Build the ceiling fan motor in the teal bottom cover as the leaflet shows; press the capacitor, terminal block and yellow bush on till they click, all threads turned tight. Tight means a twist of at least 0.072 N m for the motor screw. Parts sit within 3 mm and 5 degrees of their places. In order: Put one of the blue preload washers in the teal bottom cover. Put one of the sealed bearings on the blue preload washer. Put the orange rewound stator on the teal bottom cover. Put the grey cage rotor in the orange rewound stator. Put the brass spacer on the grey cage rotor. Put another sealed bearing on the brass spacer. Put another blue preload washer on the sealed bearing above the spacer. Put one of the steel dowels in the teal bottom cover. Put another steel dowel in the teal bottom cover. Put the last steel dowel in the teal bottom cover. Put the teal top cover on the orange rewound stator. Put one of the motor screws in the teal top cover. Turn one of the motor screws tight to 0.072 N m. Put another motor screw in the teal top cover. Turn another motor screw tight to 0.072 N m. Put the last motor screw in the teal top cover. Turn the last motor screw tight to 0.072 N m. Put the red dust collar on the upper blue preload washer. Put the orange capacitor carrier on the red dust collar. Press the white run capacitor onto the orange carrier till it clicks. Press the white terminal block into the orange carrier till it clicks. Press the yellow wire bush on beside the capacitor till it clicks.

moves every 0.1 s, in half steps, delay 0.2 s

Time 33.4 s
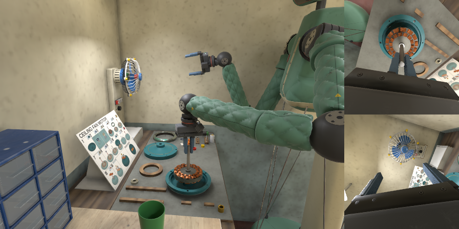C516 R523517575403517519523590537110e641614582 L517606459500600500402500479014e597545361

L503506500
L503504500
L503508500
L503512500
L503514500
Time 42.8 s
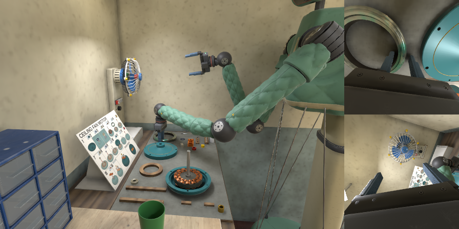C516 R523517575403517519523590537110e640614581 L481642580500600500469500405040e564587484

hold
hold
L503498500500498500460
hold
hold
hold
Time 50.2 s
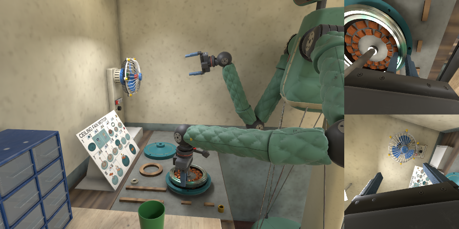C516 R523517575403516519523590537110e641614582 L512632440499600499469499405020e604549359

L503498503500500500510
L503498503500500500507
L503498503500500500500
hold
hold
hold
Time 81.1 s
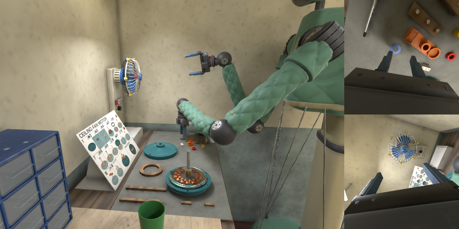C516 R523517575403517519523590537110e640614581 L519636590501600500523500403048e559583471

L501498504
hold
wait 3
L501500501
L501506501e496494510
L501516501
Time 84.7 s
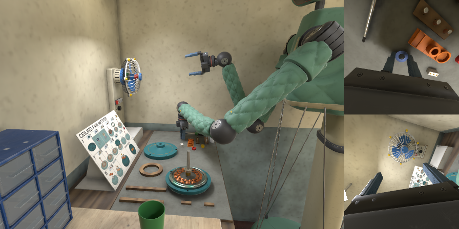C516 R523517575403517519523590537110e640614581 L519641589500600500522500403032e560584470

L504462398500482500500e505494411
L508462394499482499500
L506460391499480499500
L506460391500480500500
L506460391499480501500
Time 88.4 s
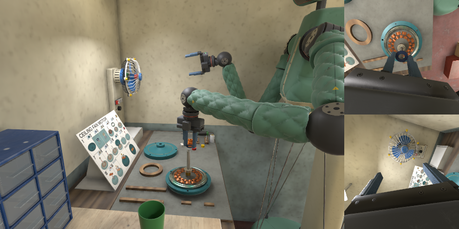C516 R523517575403516519523590537110e641614582 L519599460500600500584500445032e594540359

L499510493
L501512499
L501510501
L501508501
L504504501
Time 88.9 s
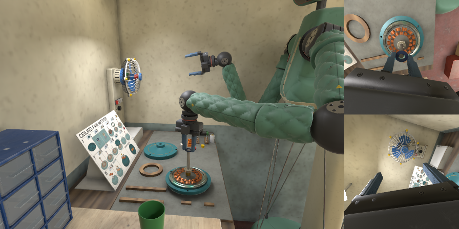C516 R523517575403517519523590537110e641614582 L518603458500600500584500445032e595540359

L504502501
hold
hold
hold
L501504501
L503514500
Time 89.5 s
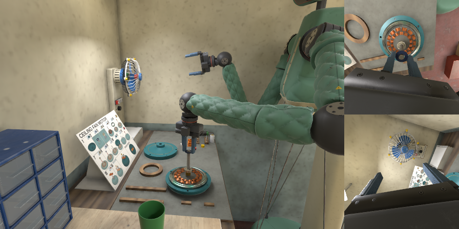C516 R523517575403516519523590537110e641614582 L518604458500600500584500445032e595540359

L504530501
L503544500
L503556500
L503560503e500528514
L503554503
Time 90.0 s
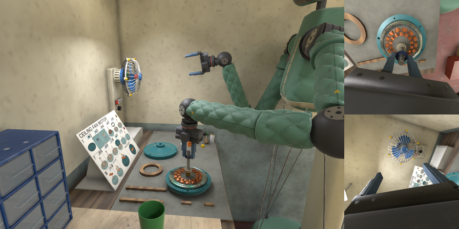C516 R523517575403517519523590537110e641614582 L518613458500600500584500445032e596544360

L503540503
L503522500
L503508500
L503500500
hold
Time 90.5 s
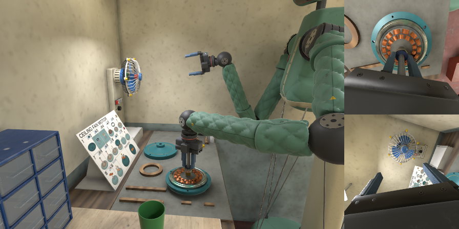C516 R523517575403517519523590537110e641614582 L518623458500600500584500445032e596547362

hold
hold
L503496503500500500510
L503496503500500500508
hold
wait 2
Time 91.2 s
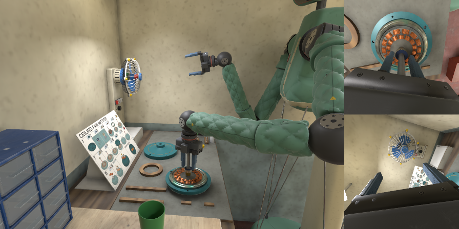C516 R523517575403517519523590537110e641614582 L518623458500600500584500445042e596547362

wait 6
L503490500
L503478500
L503462500
L503446503
L503430506
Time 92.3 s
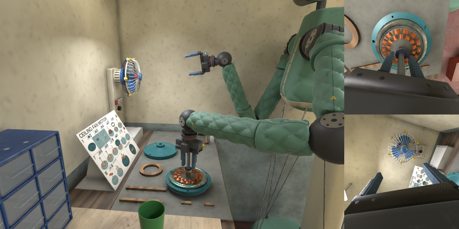C516 R523517575403517519523590537110e641614582 L518621458500600500584500445040e596547361

L505422514500502500500
L508428528500506500500
L511442545500512500500
L515466564500516500500
L520486581500520500500
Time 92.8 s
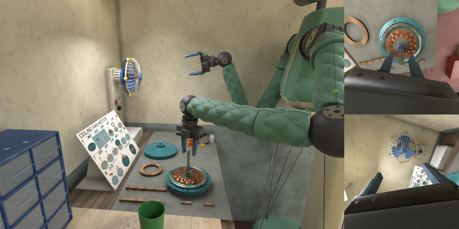C516 R523517575403516519523590537110e641614582 L519604462500600500582500443040e593543362

L523508595500524500500
L523520601500526500500
L526530606500528500500e458564574
L526528604500526500500
L526528604500526500500
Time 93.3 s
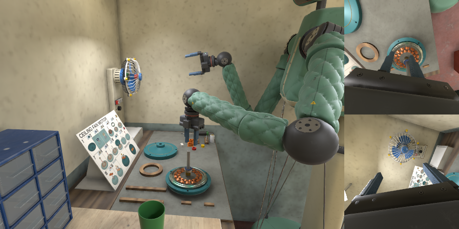C516 R523517575403517519523590537110e640614581 L523605484500600500569500428040e584558377

L527530605500526500500
L524530605500526500500
L526530606500528500500
L526530606500528500500
L526530604501526501500
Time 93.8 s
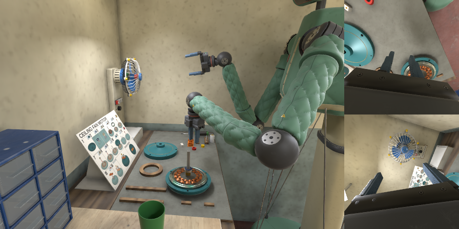C516 R523517575403517519523590537110e640614581 L530613510500600500550500414040e576572397

L527530605501526501500e471534587
L526528604500526500500e469528589
L524528605500526500500e472526592
L526530606500528500500e475526594
L526528604501528501500
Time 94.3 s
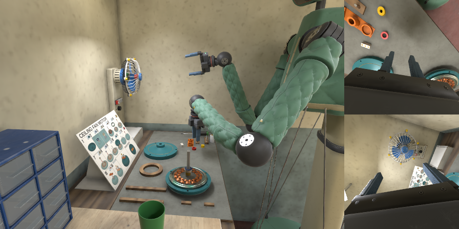C516 R523517575403517519523590537110e641614581 L536621537500600500528500404040e569581420

L524528602501526501500
L523528601500524500500
L523526592500524500500
L519520577501520501500
L516514560501516501500e488502556
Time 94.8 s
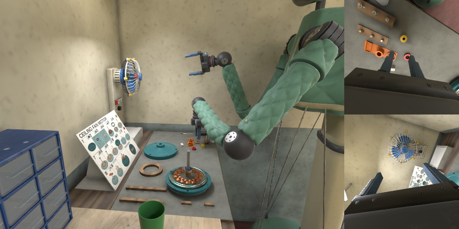C516 R523517575403517519523590537110e640614581 L541630563500600499506499400040e565586443

L511510540500510500500
L507504524500506500500
L506500511
hold
hold
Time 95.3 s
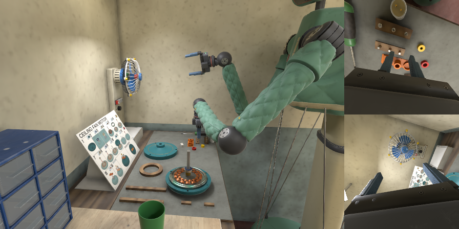C516 R523517575403517519523590537110e640614581 L544633575500600500495500400040e564587451

L501498501
hold
hold
L501498501
hold
L501498501
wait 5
L501502501500500500480
L501506501
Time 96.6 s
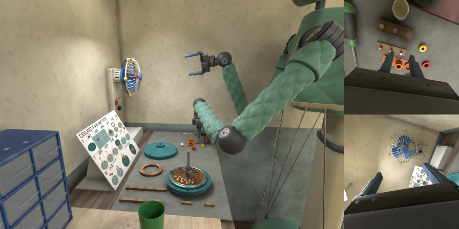C516 R523517575403517519523590537110e640614581 L544633575500600500495500400040e564587451

L501514501
L501522501
L503526500
L503526500
L501518501
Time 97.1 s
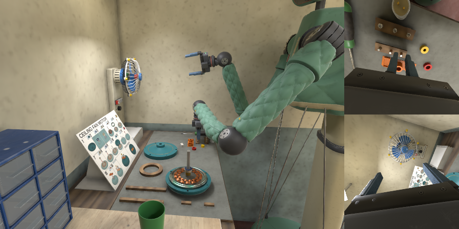C516 R523517575403517519523590537110e640614581 L544638575500600500495500400020e565588451

L501512501
hold
hold
hold
hold
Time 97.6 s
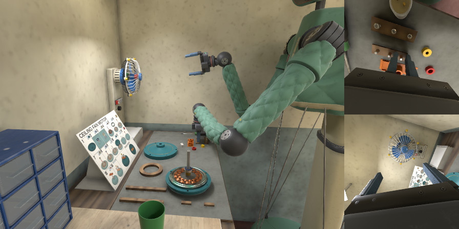C516 R523517575403517519523590537110e640614581 L544641575500600500495500400020e566589452

hold
L501498501500500500480
hold
hold
L504496501
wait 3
L503492500
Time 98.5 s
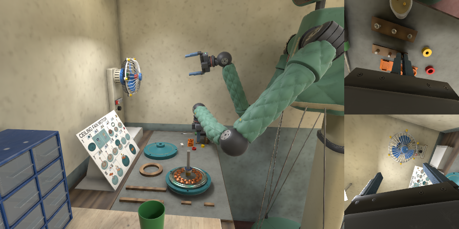C516 R523517575403517519523590537110e640614581 L544641575500600500495500400006e566589452

L503484500
L503478497500502500500
L500474492500504500500
L497468477500508500500
L495462463500512500500e481474466
L492462443500518500500
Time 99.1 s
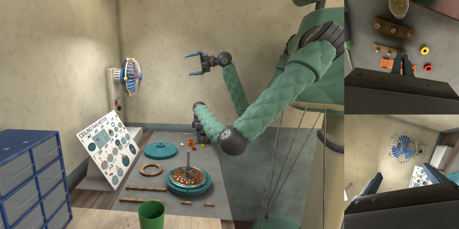C516 R523517575403516519523590537110e640614581 L543637574500600500493500400006e565587449

L488462428500524500500
L484460409500530500500
L484460401500532500500
L483460399499534501500
L483458399497534500500e493440407
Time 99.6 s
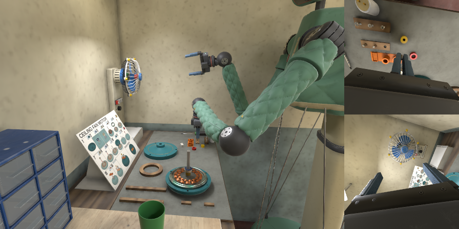C516 R523517575403517519523590537110e640614581 L540629558500600501476501403006e562580434

L481458398499534499500e495436407
L481458395499534499500e504436404
L483460397500534500500e512438407
L483458399500534500500e515434410
L483458399500534500500
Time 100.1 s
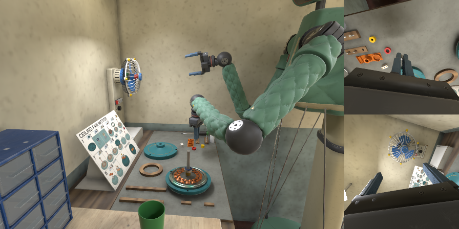C516 R523517575403517519523590537110e640614581 L535618529500600500445500417006e562561404

L481458398500534500500
L483458397500534500500
L484460398499534499500
L484460398497534500500
L481458398499534501500
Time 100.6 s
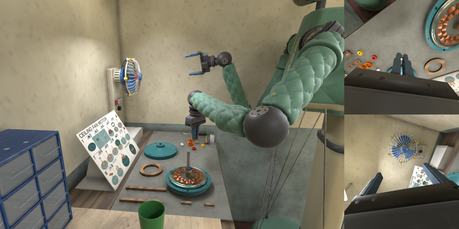C516 R523517575403516519523590537110e641614581 L530609505500600501424501435006e567547385

L481458398500534500500
L481458395500534500500
L483464397500534500500
L484472401499532501500
L484490404499532501500
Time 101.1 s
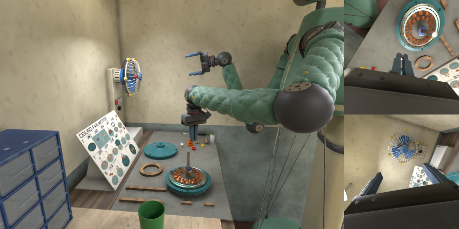C516 R523517575403516519523590537110e641614581 L524599478500600501408500461006e578528365

L486510408500530500500
L487536418500528500500
L487554423500526500500
L488570431500524500500
L491576436499520501500
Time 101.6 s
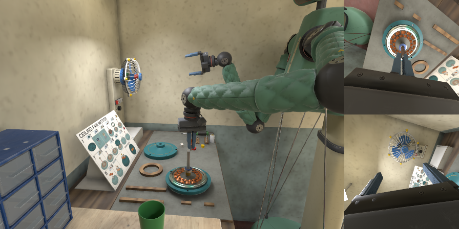C516 R523517575403516519523590537110e641614582 L519601452500600501401500490006e592514352

L495572446499518501500
L495560455499514501500e499506501
L496546467500512500500
L497536477500508500500
L500528489
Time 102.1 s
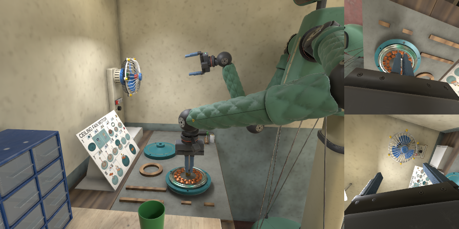C516 R523517575403517519523590537110e641615582 L516619437500600500400500506006e594514351

L501522496
L503520500
L504520501
L504518501
L501512501
